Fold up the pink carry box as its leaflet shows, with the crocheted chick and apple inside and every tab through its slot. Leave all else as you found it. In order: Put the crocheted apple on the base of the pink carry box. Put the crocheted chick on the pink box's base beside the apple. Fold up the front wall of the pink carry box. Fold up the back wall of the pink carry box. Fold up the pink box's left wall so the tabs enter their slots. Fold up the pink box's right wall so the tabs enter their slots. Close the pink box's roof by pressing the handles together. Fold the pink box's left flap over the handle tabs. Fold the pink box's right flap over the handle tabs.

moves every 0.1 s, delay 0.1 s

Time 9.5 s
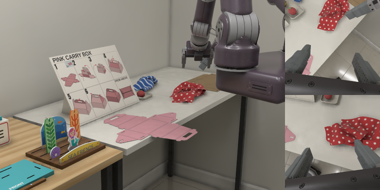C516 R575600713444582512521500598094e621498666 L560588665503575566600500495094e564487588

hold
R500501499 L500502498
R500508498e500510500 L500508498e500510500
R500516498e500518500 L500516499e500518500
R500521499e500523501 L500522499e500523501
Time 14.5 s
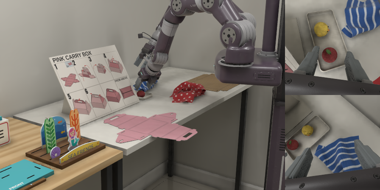C516 R502614772447582480465500594094e566511756 L504630731467575558587500550058e547528671

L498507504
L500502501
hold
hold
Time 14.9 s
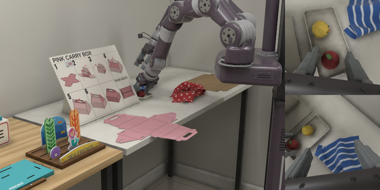C516 R502614772447582480465500594094e566511756 L502635734467574558587500550058e546534673

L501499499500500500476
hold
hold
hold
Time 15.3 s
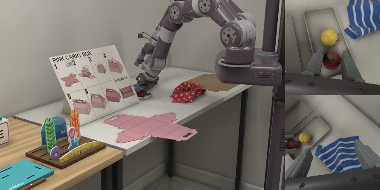C516 R502614772447582480465500594094e566511756 L502635734467574558587500550039e546534673

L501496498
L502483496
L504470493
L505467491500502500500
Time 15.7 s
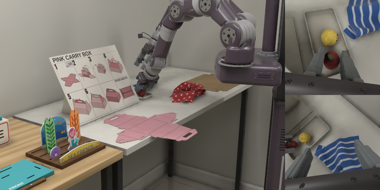C516 R502614772447582480465500594094e566511756 L502631733467574558587500550036e547527671

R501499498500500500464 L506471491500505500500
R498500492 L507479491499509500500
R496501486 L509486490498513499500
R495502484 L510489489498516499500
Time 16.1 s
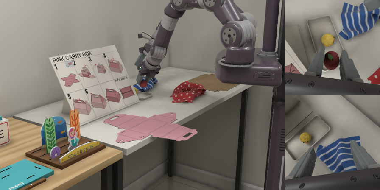C516 R501614770447582480465501594062e566512756 L505621729471575560590501543035e548519668

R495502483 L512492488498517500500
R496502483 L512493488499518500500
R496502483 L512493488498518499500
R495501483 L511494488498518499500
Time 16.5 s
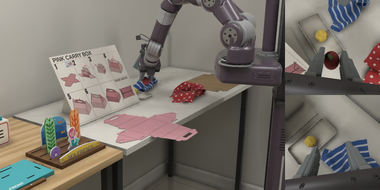C516 R499616763447582480465500594058e563511751 L510617724488577563599502516035e543513664

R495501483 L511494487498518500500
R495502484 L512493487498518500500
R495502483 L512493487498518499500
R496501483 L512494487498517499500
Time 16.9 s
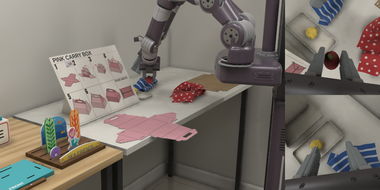C516 R496617757447582480465500594058e561512748 L514614720503579562600502492035e541510661

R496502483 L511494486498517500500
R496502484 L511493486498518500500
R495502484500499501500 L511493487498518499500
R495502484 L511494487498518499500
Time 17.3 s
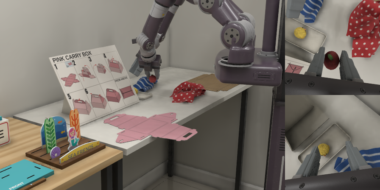C516 R494618750447582480465500594058e559512744 L518612714519581556594502466035e539508659

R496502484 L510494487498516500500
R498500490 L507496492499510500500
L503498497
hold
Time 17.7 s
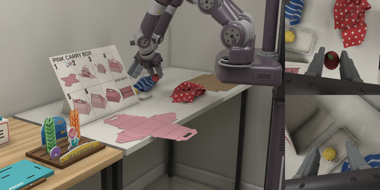C516 R492619744446582479464500593058e557513741 L522610709531582549585500447035e539507658

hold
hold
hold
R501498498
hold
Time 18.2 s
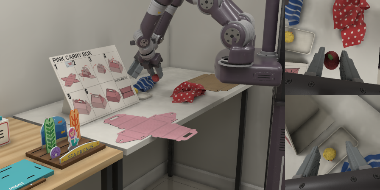C516 R492619744446582479464500593058e557513741 L522610709531582549584500446035e539508658

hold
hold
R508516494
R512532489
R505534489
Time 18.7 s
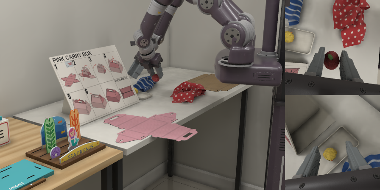C516 R494624742447582479464500593058e556517741 L522610709531582549584500446035e539508658

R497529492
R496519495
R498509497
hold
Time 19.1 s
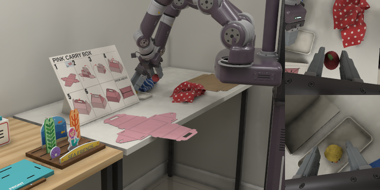C516 R493635740447582479464500593058e553525740 L522610709531582549584500446035e539508658

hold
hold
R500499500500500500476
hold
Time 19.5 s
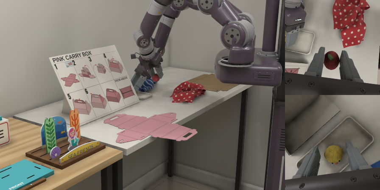C516 R493636740446582479464500593057e552526740 L522610709531582549584500446035e539508658

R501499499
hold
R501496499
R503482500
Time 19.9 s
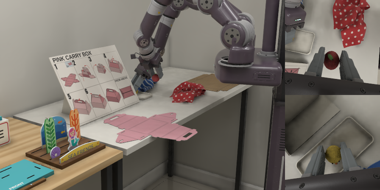C516 R493636740446582479464500593035e553525740 L522610709531582549584500446035e539508658

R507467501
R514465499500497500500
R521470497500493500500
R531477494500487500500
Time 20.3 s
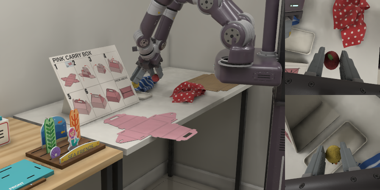C516 R496625740446582479463500593035e557515740 L522610709531582549584500446035e539508658

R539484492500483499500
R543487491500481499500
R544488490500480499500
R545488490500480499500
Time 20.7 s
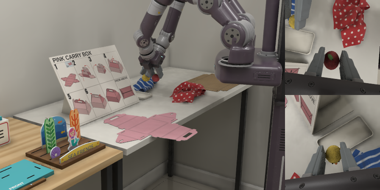C516 R511616737452582468443499582034e565506742 L522610709531582549584500446035e539508658

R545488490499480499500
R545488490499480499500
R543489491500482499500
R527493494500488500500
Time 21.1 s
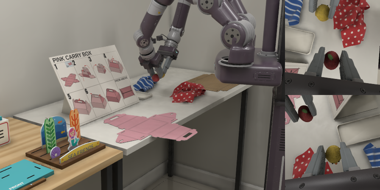C516 R532610733465582454420500560034e575498745 L522610709531582549584500446035e539508658

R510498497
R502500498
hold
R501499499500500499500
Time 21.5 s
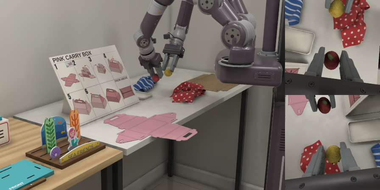C516 R536609732469582452416499554034e575497745 L522610709531582549584500446035e539508658

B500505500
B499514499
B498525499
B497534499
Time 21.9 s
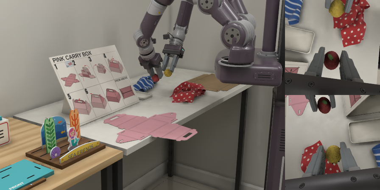C516 R536610731469582451416500554034e575497743 L522610708531582548584500446035e538508655

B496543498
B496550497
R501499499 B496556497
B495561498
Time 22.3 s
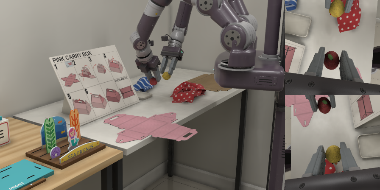C516 R533609712469582452416500554034e571497725 L518610690531582548584500446035e534508638

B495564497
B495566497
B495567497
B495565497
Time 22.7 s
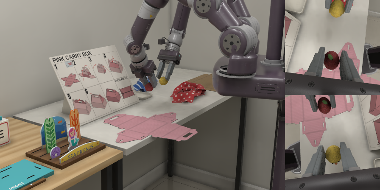C516 R527609685469582452417500555034e566497698 L512610663532582548584500445035e528508611

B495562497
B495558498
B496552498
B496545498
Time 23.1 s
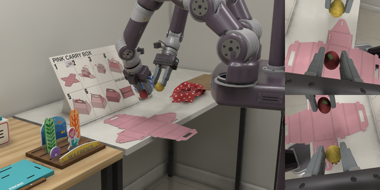C516 R521609659468582452417500556034e560497671 L506610636532582548583500444035e522508585

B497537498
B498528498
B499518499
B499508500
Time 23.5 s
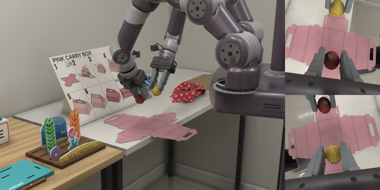C516 R518609642468582453417500556034e557497655 L503610620532582548583500444035e518508569

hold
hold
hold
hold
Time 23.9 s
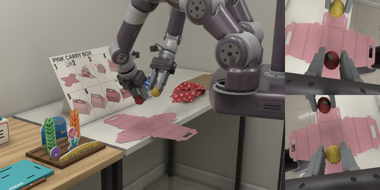C516 R517609641468582452417500556034e557497653 L502610619532582548583500444035e517508567

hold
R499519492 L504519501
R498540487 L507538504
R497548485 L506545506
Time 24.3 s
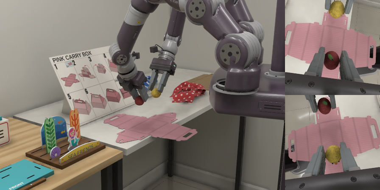C516 R517615639468582452417500556034e552504655 L504616619533582547583500444035e515514570

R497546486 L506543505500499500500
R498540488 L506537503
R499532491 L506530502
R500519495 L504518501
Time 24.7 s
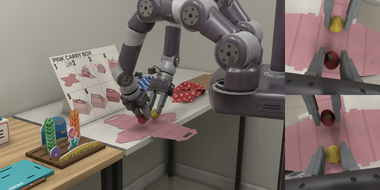C516 R515635634468582452417501556034e544520656 L506634622533582547583499444035e513527574

R501509498501501500523 L501508500501500501523
hold
R500504498500500500500 L500502500
L500499499
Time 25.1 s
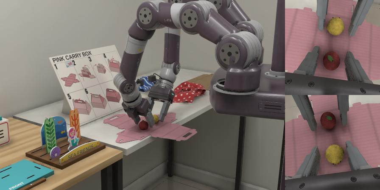C516 R515639633468582453418500557058e543522656 L506637622532582548583500444058e512529575

R502496500 L499498496500500500508
R507483505502500500500 L491496483
R512471507503500499461 L481495469500500500514
R518471499504500497500 L477499463
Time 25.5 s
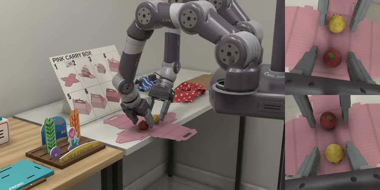C516 R516636634468582453418500557058e545519656 L504637620532582548583500444066e511529573

R523477488505500496500 L478506465
R529485474507500495500 L487510477
R533491464508500494500 L496511491
R535496461509500493500 L500509498
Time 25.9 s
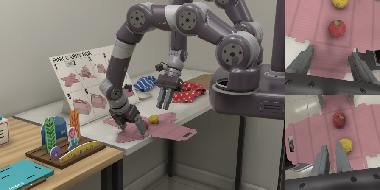C516 R526626630472588461418499557019e551506648 L495639606533581548583500444080e504531564

R535502460509499493500 L501506499
R531511460509499493500 L501507499
R527519461509500493500
R526524461509500493500
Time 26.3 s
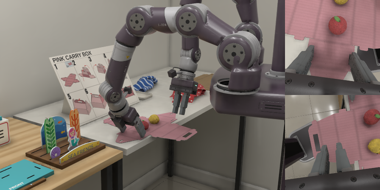C516 R540627612481595474418499557019e555503627 L495640606532581548583500444079e504533563

R524523464509500493500
R515514478506500496500
hold
hold
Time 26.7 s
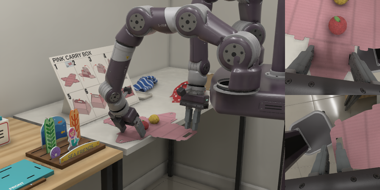C516 R550636599490599487418499557019e561510608 L495640606533581549583500444079e504533563

hold
hold
hold
hold
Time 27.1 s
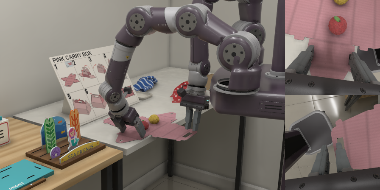C516 R550636599490599486418499557019e560510608 L495640606533581549583500444079e504533563

R498500500
hold
hold
hold
R499509504
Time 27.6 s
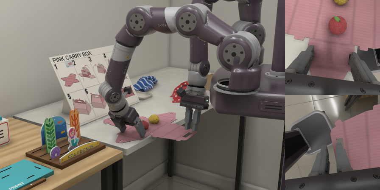C516 R549636599490599486418499557019e560510608 L495640606533581549583500444079e504533563

R499518507
R500517505
R500511502e505511503 Le499504502
R499506500e506506502 Le498504502
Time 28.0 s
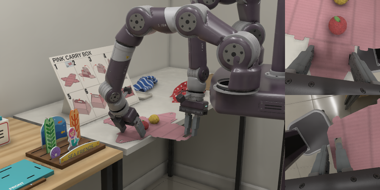C516 R549643601490599486418500557019e559517610 L495640606533581549583500444079e503533563

R500503500e501503501
Re499501500
hold
hold
